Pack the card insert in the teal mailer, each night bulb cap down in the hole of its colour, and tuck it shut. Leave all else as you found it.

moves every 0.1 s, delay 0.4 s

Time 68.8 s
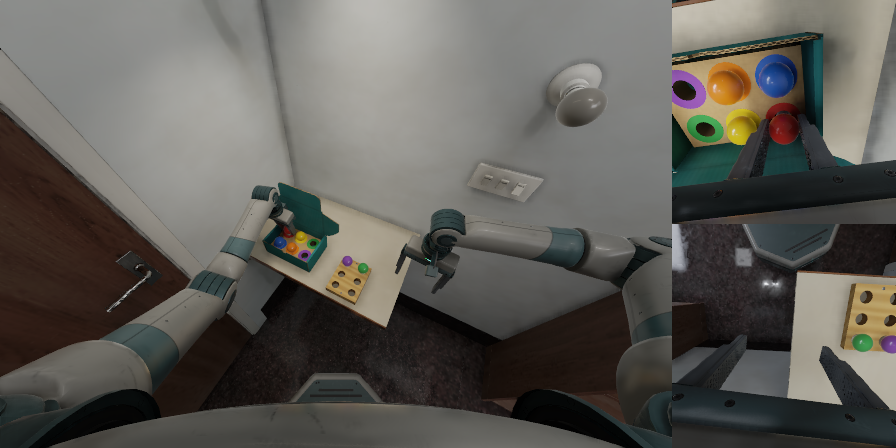C551 R563665330500600500417500555110e639585295 L448692402511597522412499547041e423630303 E500550

hold
hold
L500498499
hold
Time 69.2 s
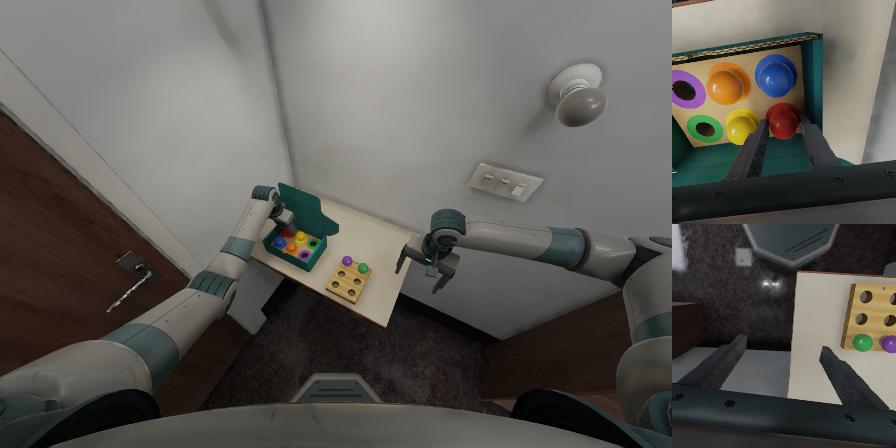C551 R563665330500600500417500555110e639585295 L448692402511597522412499547045e422630303 E500550

L500498498
hold
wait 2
L499499499
L499498499
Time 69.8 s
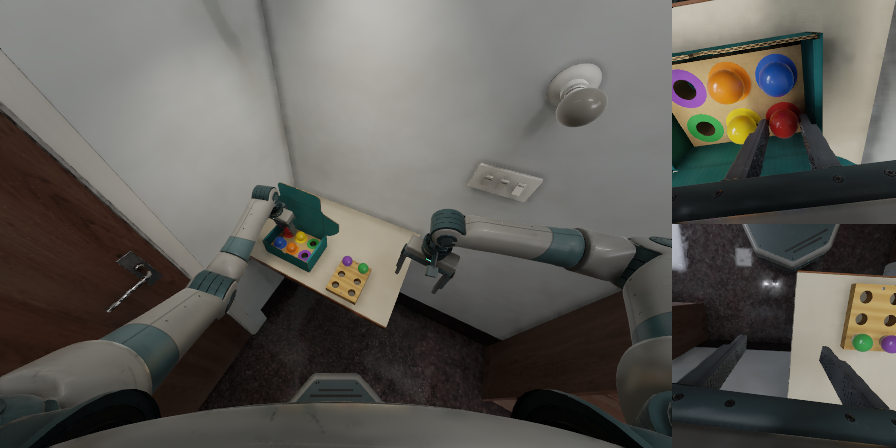C551 R563665330500600500417500555110e639585295 L448692402511597522412499547045e423630303 E500550

L499490499
L499480498
L501463498
L505452496
L520456487499500499500
L536471477
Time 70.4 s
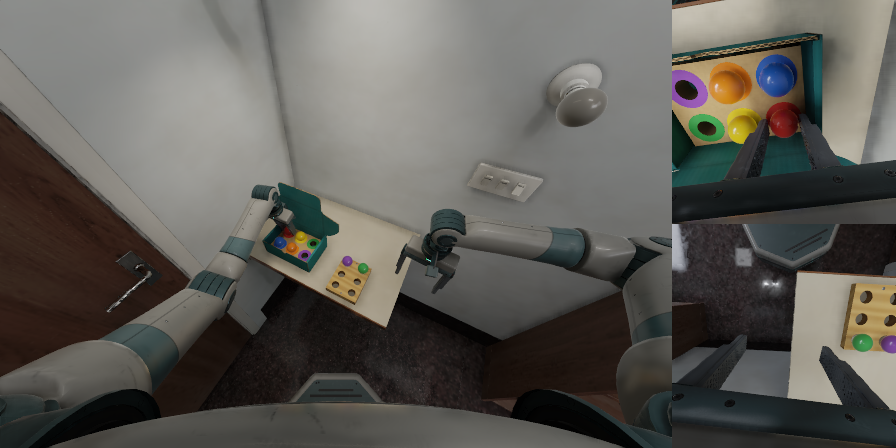C551 R563665330500600500417500555110e639585295 L448691401511597522412499547045e422630303 E500550

L550489469
L556500466
L557505465
L557506464
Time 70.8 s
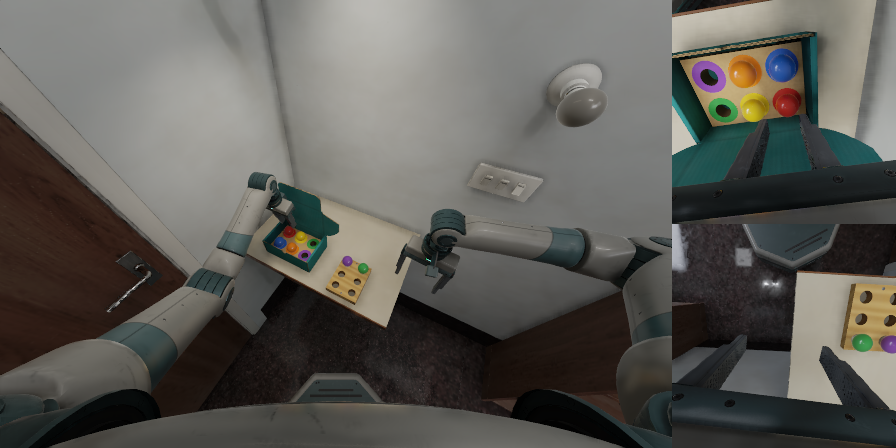C551 R563665330500600500417500555110e639585295 L453676398512597522412500547045e423630303 E500550

L557506465
L556506464
L557506465
L557506465
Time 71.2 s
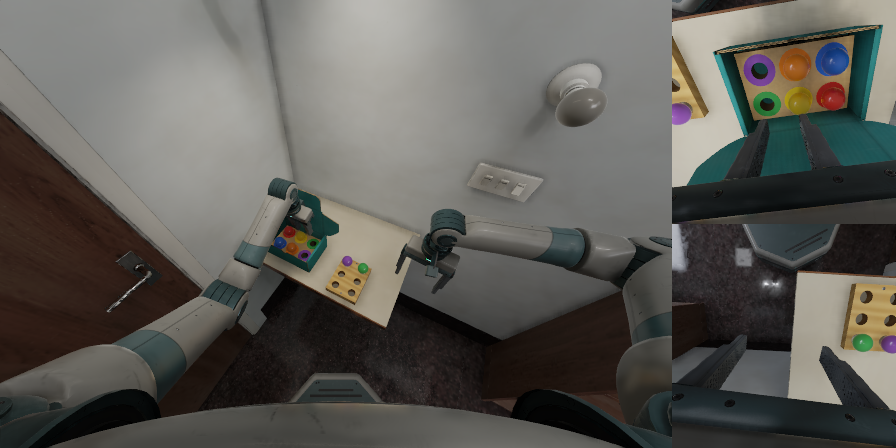C551 R563665330500600500417500555110e639585296 L472677387512597522412500547045e432636297 E500550

L556506465
L553506466
L544505472
L533503479
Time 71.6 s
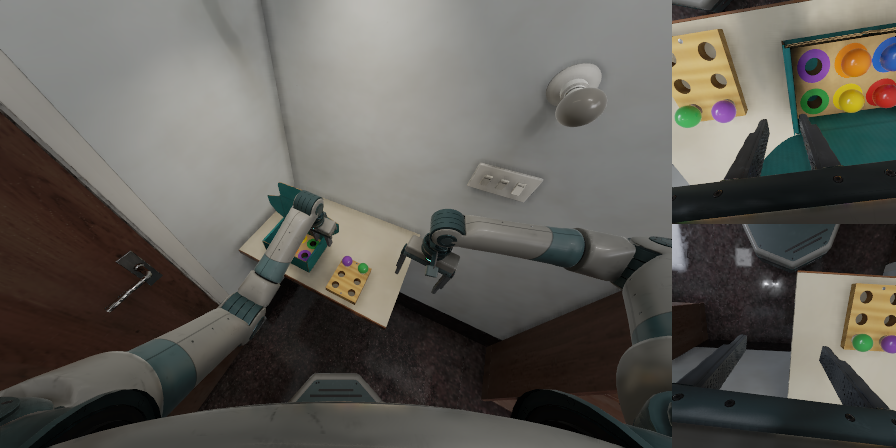C551 R563665330500600500417500555110e639585296 L490679376512597522412500547045e440640292 E500550

L518502488
L507500494
L501499498
hold
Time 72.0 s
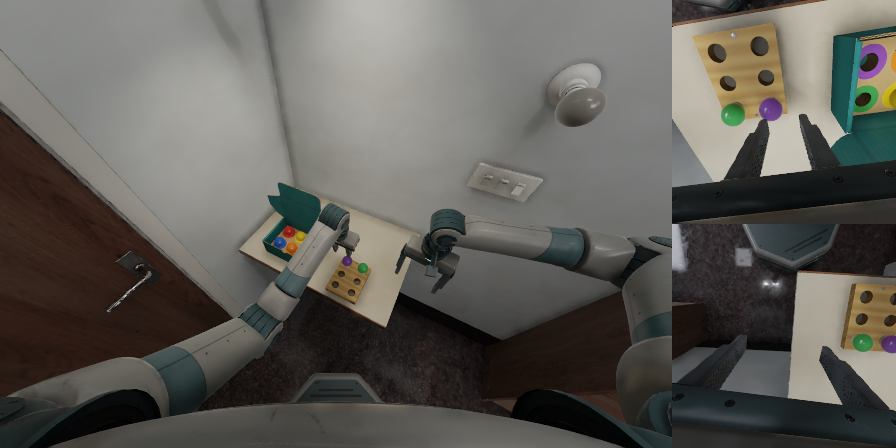C551 R562665330500600500417500555110e639585296 L508681365511597521412500547045e452643286 E500550

hold
L499507499501501500505
L498516500
L498525499
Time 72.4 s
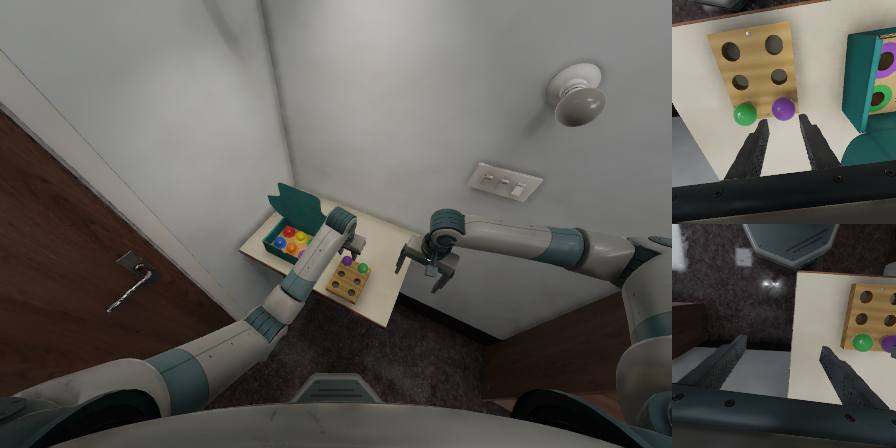C551 R562665330500600500417500555110e639585296 L510681364512597521412500547045e454643285 E500550

L498527500500500500500
L499525499
L499520499
L499512499
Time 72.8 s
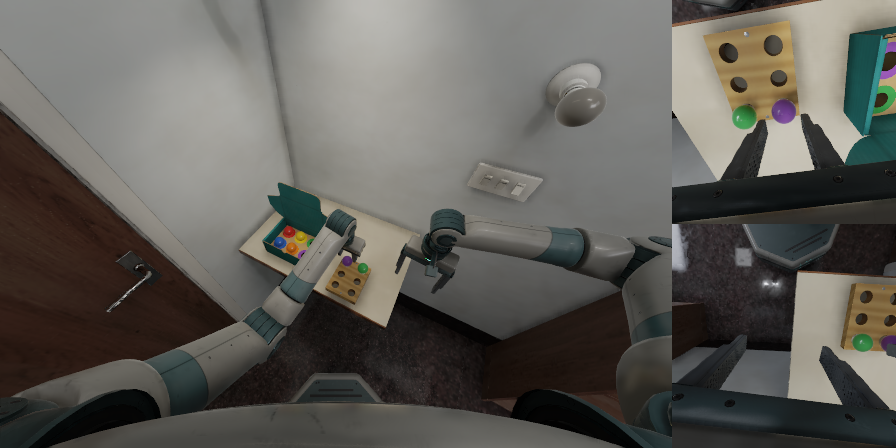C551 R562665330500600500417500555110e639585296 L510685364512597522412500548050e453643284 E500550

hold
hold
hold
L499499499500500500489
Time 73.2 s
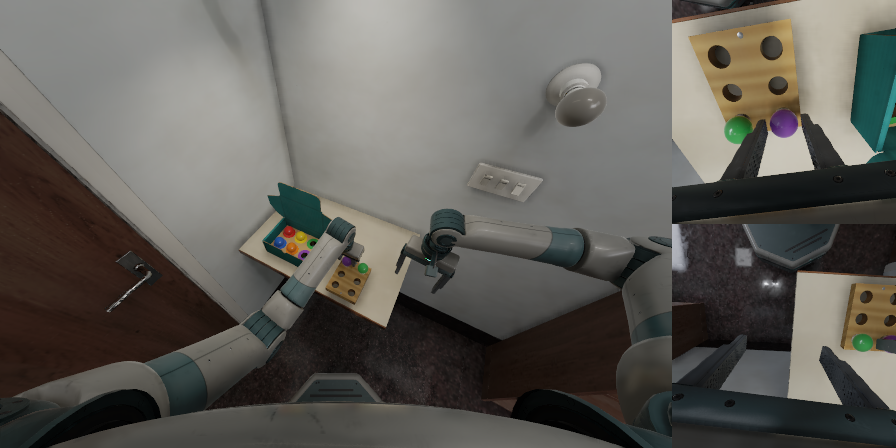C551 R562665330500600500417500555110e639585296 L510693364511597521412500548050e453644282 E500550

hold
hold
hold
L499497499
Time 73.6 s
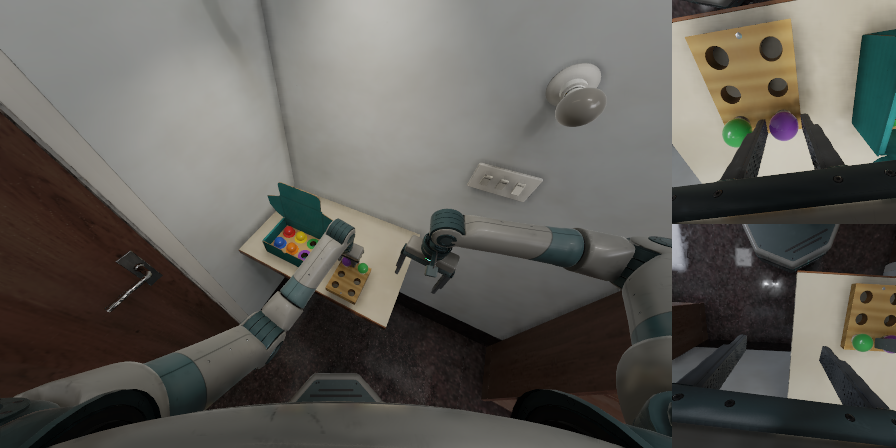C551 R562665330500600500417500555110e639585296 L510694364511597521412500548041e453644282 E500550

L499487499
L500474499
L500458500
L498447499
L489442501
L477445503
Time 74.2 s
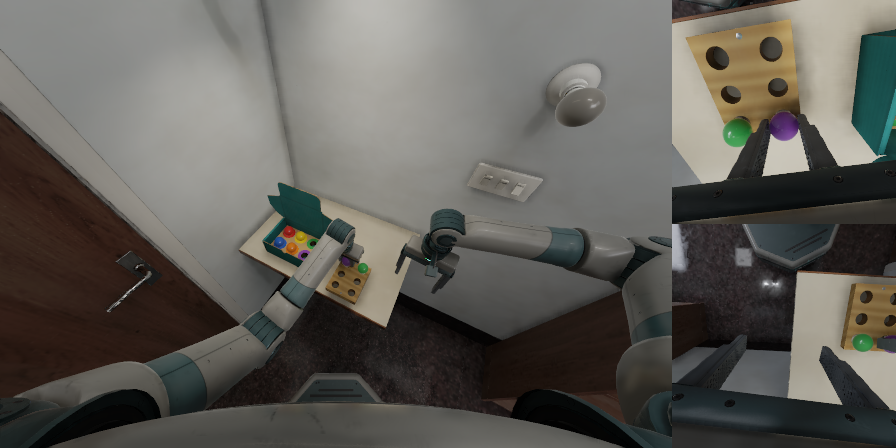C551 R562666330500600500417500555110e639585296 L510692364511597521412500548041e453644283 E500550

L460462507
L446480509
L436493511
L433498511
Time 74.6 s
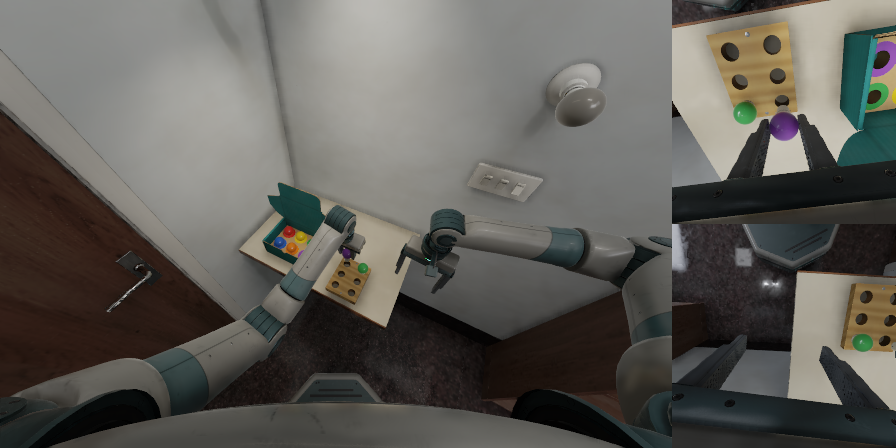C551 R562666330500600500417500555110e639585296 L508675364512597522412500548041e452641288 E500550

L433500511
L436504511
L447518509
L461534506
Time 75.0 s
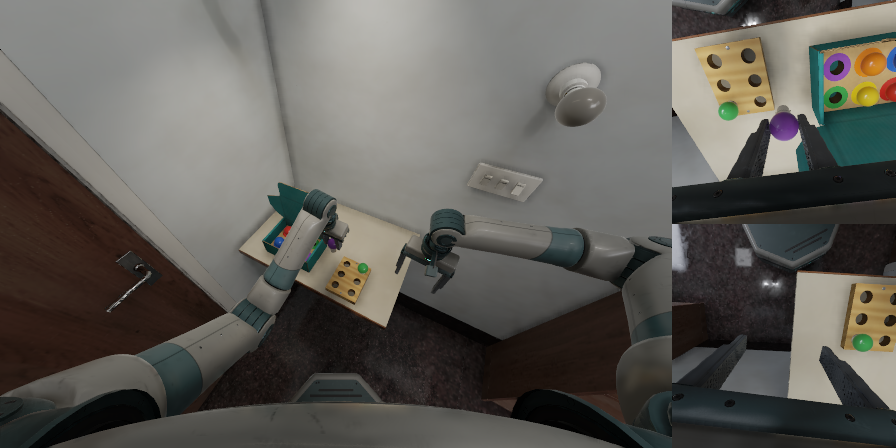C551 R562665330500600500417500555110e639585296 L491667368512597521412500548041e440641290 E500550

L478541502
L490536500
L497522499
hold
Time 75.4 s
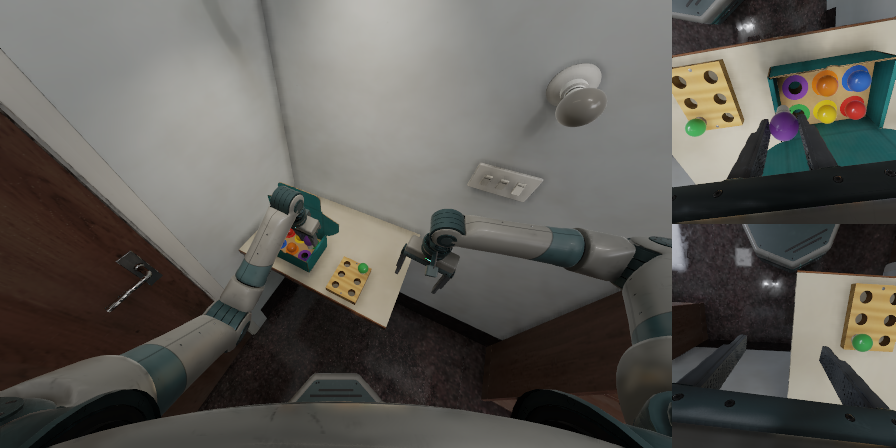C551 R563665330500600500417500555110e639585296 L472669371512597521412500548041e430641289 E500550

hold
hold
hold
L499507500
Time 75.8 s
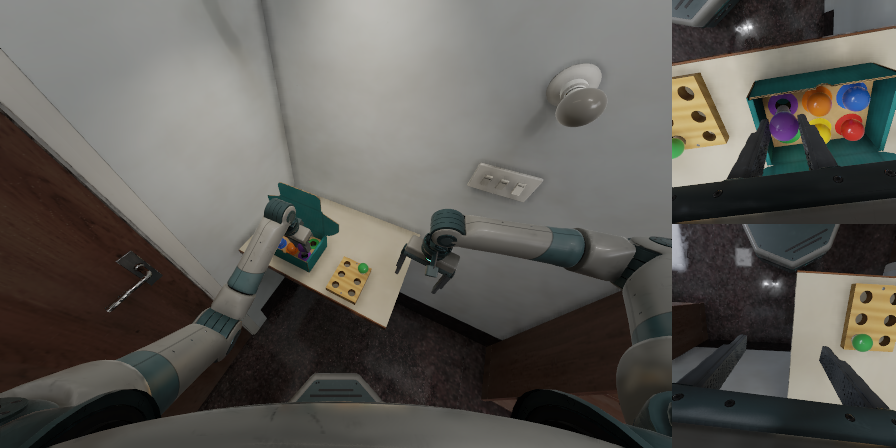C551 R563665330500600500417500555110e639585296 L467682372512597521412500548041e426644284 E500550

L499515500
L499521499
L499520499
L499518499
L499516499
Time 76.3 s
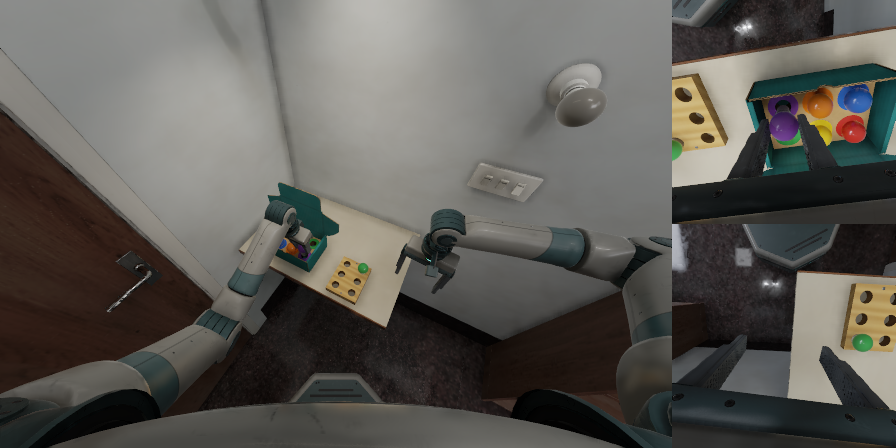C551 R563665330500600500417500555110e639585296 L467683372511597521412500548041e426644284 E500550

L499511499
hold
hold
hold
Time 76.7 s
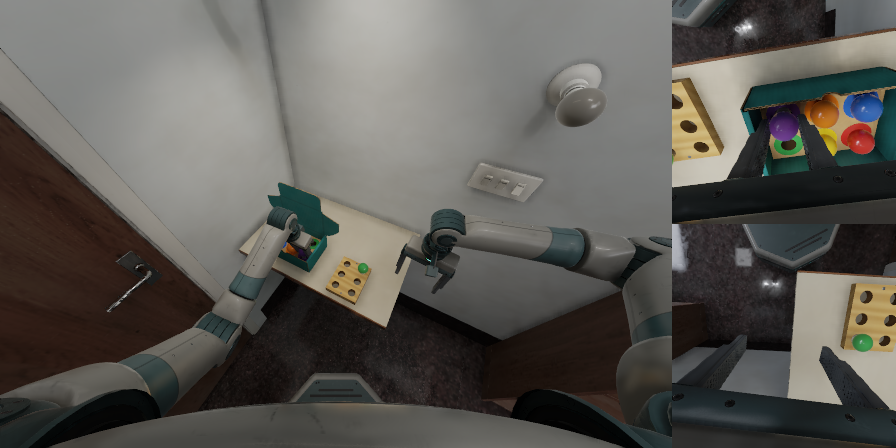C551 R563665330500600500417500555110e639585296 L467690372511597521412500548041e426645282 E500550

hold
L499500499500500500504
hold
L499498499
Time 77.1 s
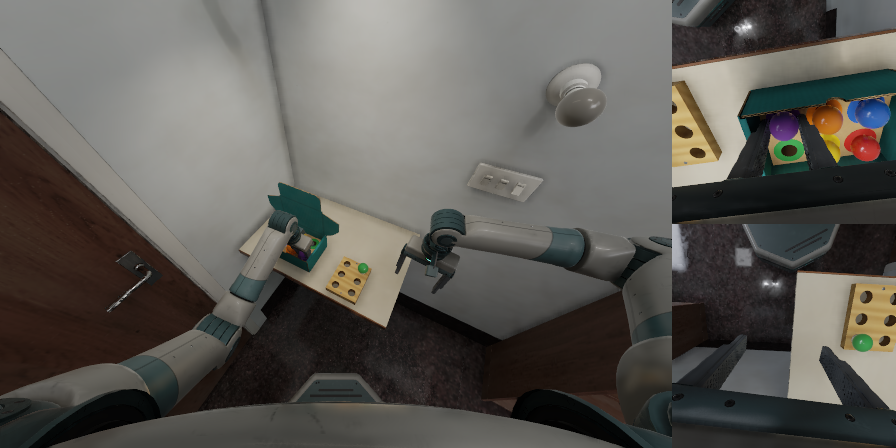C551 R563665330500600500417500555110e639585296 L467693372511597521412500548041e426645281 E500550

L499488499
L500475499
L501459499
L505450498
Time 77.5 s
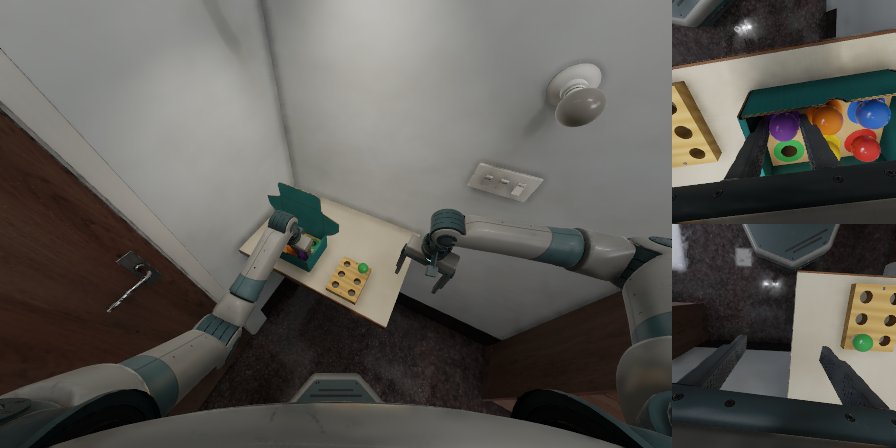C551 R563666330500600500417500555110e639585296 L467693372511597521412500548045e426645281 E500550

L521457493
L540472488
L555490483
L561500482
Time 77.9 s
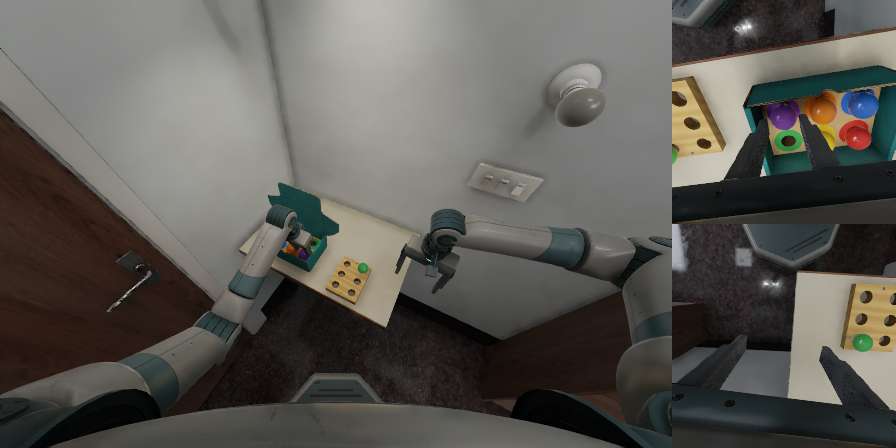C551 R563665330500600500417500555110e639585296 L467682372511597522412500548045e426644284 E500550

L563505481
L563507481
L563507481
L563508481
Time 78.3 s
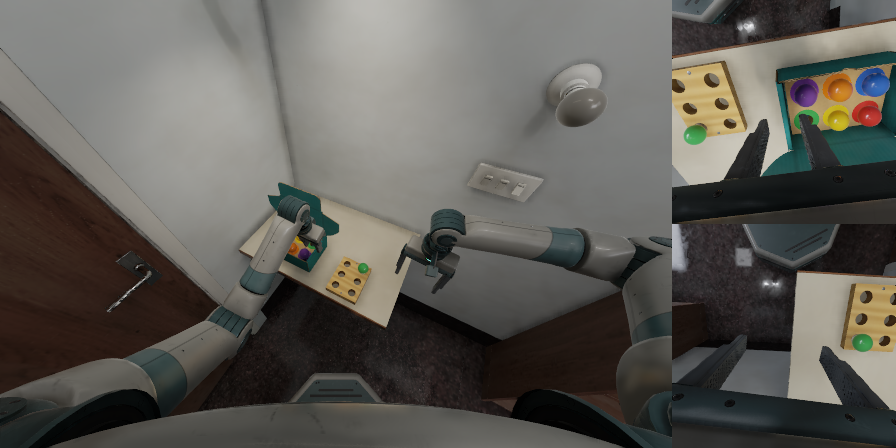C551 R563665330500600500417500555110e639585296 L483676368511597521412500548045e436644286 E500550

L562508481
L559507481e537496496
L549505484e524494502
L536503488e511493508
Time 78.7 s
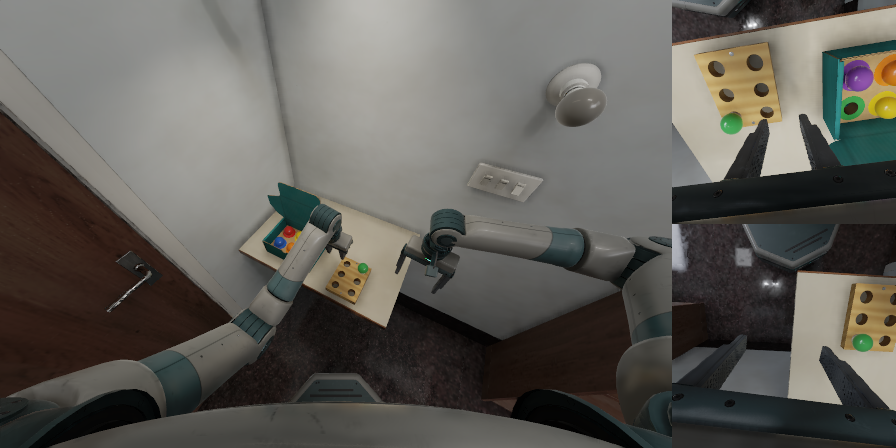C551 R563665330500600500417500555110e639585296 L502678362511597521412500548045e447644284 E500550

L520502493e502495509
L508501497500500499500
L501499499
hold
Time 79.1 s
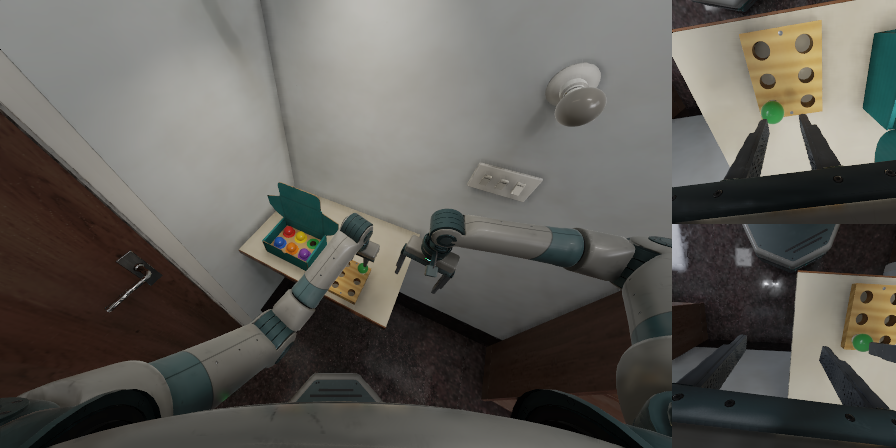C551 R562665330500600500417500555110e638585296 L522681357511597521412499548045e459643283 E500550

hold
L499507500500500499505
L499516501
L498524501
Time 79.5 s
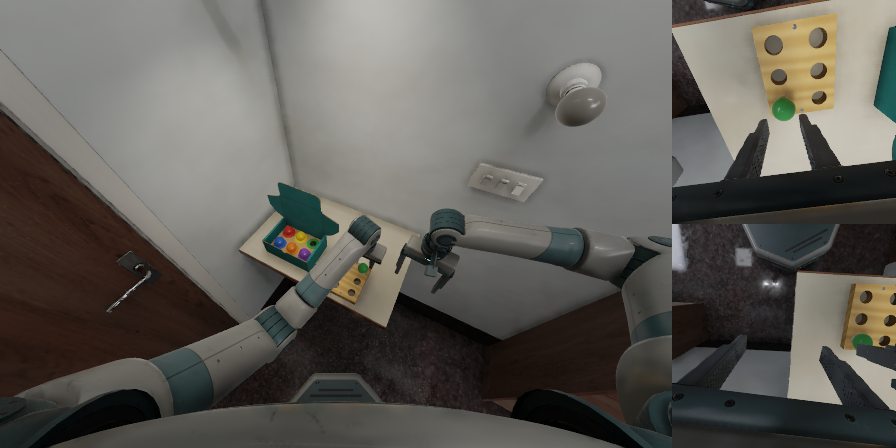C551 R562665330500600500417500555110e639585296 L525681356511597521412500548045e460642284 E500550

L498527500
L498525499
L499521499
L499512499
